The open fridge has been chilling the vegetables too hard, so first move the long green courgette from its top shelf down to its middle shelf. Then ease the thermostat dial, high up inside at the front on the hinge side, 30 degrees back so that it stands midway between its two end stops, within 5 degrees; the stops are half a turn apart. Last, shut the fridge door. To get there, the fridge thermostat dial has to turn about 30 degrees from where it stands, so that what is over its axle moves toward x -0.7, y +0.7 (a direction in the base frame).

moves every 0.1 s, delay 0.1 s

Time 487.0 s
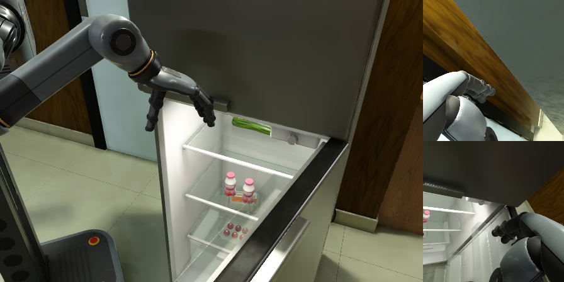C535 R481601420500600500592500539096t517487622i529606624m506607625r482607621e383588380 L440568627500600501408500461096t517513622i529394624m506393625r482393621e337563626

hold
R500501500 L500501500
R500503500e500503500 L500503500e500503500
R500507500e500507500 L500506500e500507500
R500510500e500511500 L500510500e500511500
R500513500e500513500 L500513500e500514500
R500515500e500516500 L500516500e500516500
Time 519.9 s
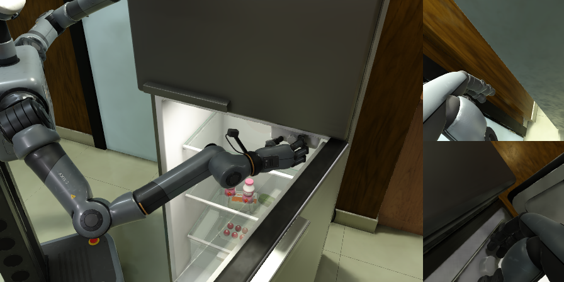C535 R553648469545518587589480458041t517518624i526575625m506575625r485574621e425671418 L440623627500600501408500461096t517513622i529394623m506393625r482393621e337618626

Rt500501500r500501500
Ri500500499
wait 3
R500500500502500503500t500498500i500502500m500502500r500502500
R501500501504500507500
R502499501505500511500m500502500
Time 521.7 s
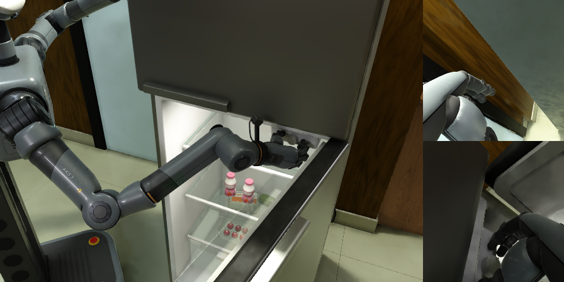C535 R555648470537517591585533459044t517516624i526576624m506577625r485577621e432666421 L440623627500600501408500461096t517513622i529394623m506393625r482393621e337618626

R501500501500500500500
Rt500506500i500496500m500495500r500495500
R500500501t500505500i499495500
Rt500505500i499494500m500495500r500495500
Rt500504500i500495500m500495500r500495500 L500500500
Rt500504500i499494500m500495500r500495500
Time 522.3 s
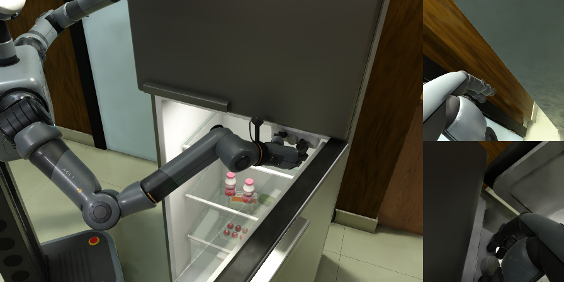C535 R555648470537517591585533459034t517521624i526572625m506572625r485572621e432666421 L440623627500600501408500461096t517513622i529394623m506393625r482393621e337618626

Rt500504500i499494500m500495500r500495500
Rt500504500i499494500m500495500r500495500
Rt500504500i499494500m500495500r500495500
Rt500505500i499493500m500500499r500495500
Rt500499500i500495500r500494500
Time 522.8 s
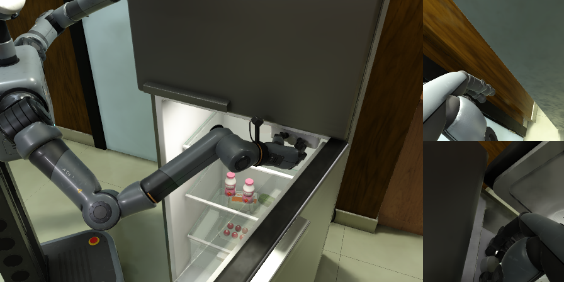C535 R555648470537517591585533459023t517526624i525565625m506566625r486564621e432666421 L440623627500600501408500461096t517513622i529394623m506393625r482393621e337618626

Rt501512497i499493497m500495498r500495500
Rt502523493i499487495m500491498 L500500501
Rt503532488i499482493m500489497
Rt503530488
Rt503530488i499482493m500488496r500499500
hold
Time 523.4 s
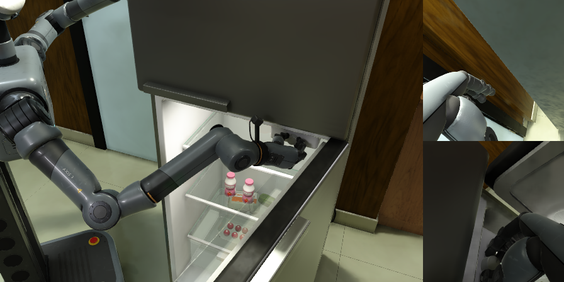C535 R555648470537517591585533459019t517529623i525563625m506566625r486558621e432666421 L440623627500600501408500461096t517513622i529394623m506393625r482393621e337618626

Rt503529489r500499500
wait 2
R500501501499500498500
R500500501497500494500
R500500502496500491500
R500500502495499489500
R500500502494499487500
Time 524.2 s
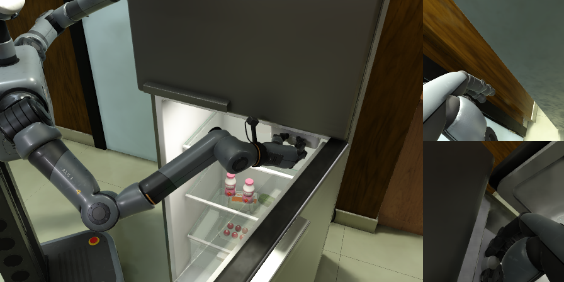C535 R554648470539518590588522458018t516529623i525562625m506566625r487557621e431667421 L440623627500600501408500461096t517513622i529394623m506393625r482393621e337618626

R500500502494500487500
R500500502494500487500
R500501501494500487500
R500501501494500487500
R500500501494500488500
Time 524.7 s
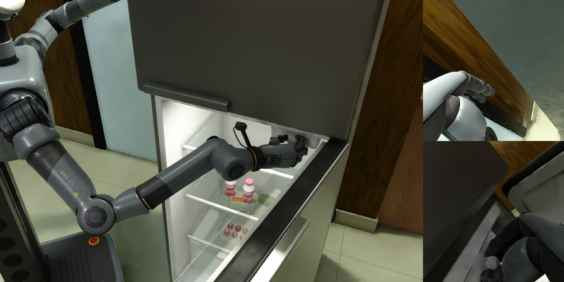C535 R554647470543518588590496457018t516529623i525562625m506566625r487557621e428670420 L440623627500600501408500461096t517513622i529394623m506393625r482393621e337618626

R500500501496500490500
R500500501497500493500
R501500501498500496500
hold
hold
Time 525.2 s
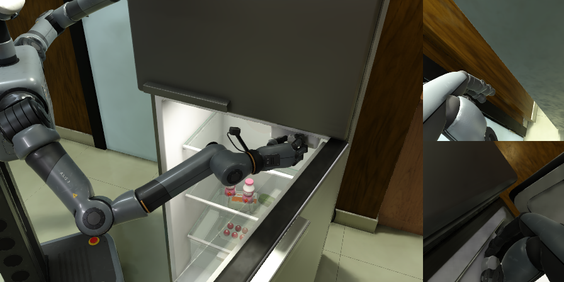C535 R554648470546518587588481457018t516529623i525562625m506566625r487557621e427672420 L440623627500600501408500461096t517513622i529394624m506393625r482393621e337618626

Rt503522493i499487496m500491497
Rt501508498i500496499m500497499
Rt500499500i500501500m500501500r500501500
Rt500499500i500501500r500502500
Rt500499500i500502500m500502500r500503500
Rt500499500i500503500m500502500r500503500
Rt500495500i501507500m500506500r499507500
Rt501490500i501513500m500509500r499512500
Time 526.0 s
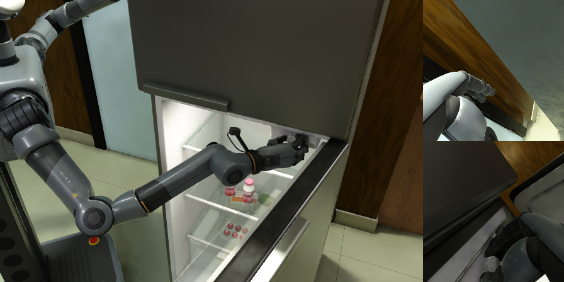C535 R554647470546518587588481457024t516525624i525564624m506569625r486561621e427671420 L440623627500600501408500461096t517513622i529394623m506393625r482393621e337618626

Rt501492500i501514500m500506500r499510500
Rt501496500i501513500r499510500
R500500501i501509500
Rt500501500
R500500500i500502500
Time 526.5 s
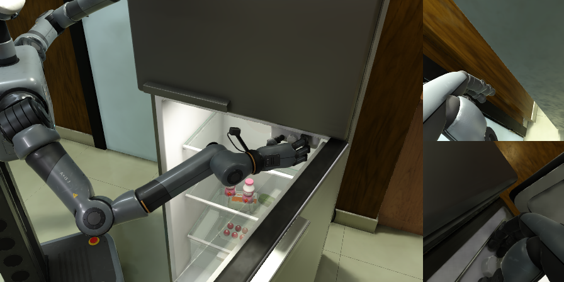C535 R554648470546518587588481457044t517518624i527580624m506576625r485575621e427672420 L440623627500600501408500461096t517513622i529394623m506393625r482393621e337618626

R499500497i500500501
R496500493i500498500
R491498486i500495500
R487496480499501500500i500495500
R485491474498503501500
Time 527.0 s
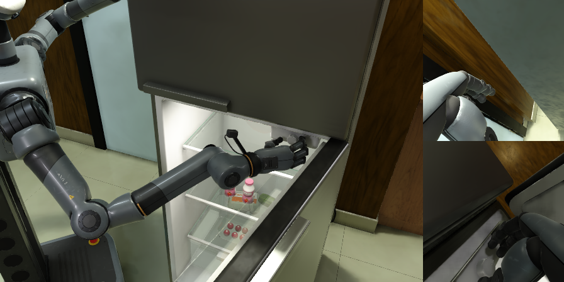C535 R552647466546518587588481457042t517518624i526578624m506576625r485576621e425671417 L440623627500600500408500461096t517513622i529394623m506393625r482393621e337618626

R483483470496506502500i500498500 L499500500
R482475469493510504500
R481468469492512505500
R481465469491513505500e496493487
R482464468491514505500e500487484 L500500500
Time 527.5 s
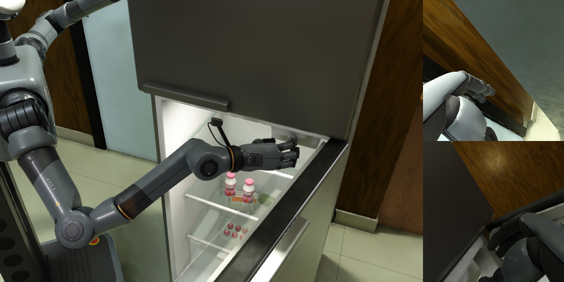C535 R542635449558530576581481445041t517518624i526575625m506576625r485576621e418672411 L440623627500600501408500461096t517513622i529394624m506393625r482393621e337618626

R483464467491514505500
R485466467490513506500
R490472464489510506500
R495479461488507506500
R501487456488504508500
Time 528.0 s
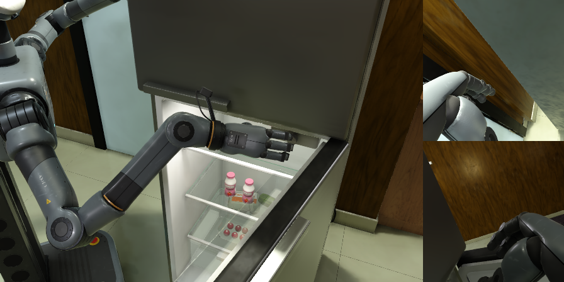C535 R535619429569549553569476432041t517518624i526575625m506576625r485576621e419663402 L440623627500600500408500461096t517513622i529394623m506393625r482393621e337618626

R506492452487501508500
R509496451487500508500e500469483
R510497451487500508500
R510497451486500508500
R509497451486500508500
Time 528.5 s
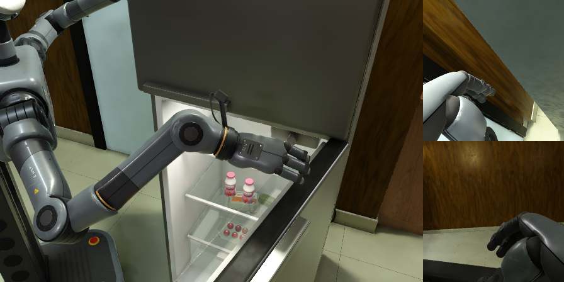C535 R539616402561570537572471437041t517518624i526575625m506576625r485576621e419647393 L440623627500600501408500461096t517513622i529394623m506393625r482393621e337618626

R510498451487500509500
R510498451487500509500
R510497451487500508500
R510499452488500507500
R511501452490500505500
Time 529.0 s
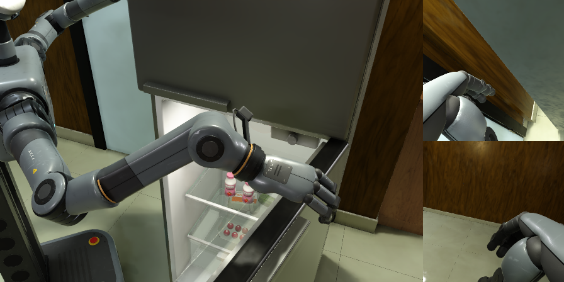C535 R544616374547586519578469446041t517518624i526575625m506576625r485576621e424629391 L440623627500600501408500461096t517513622i529394623m506393625r482393621e337618626

R511505454492500504500
R510515462
R509525473498501500500
R508532483
R506533491499500500500
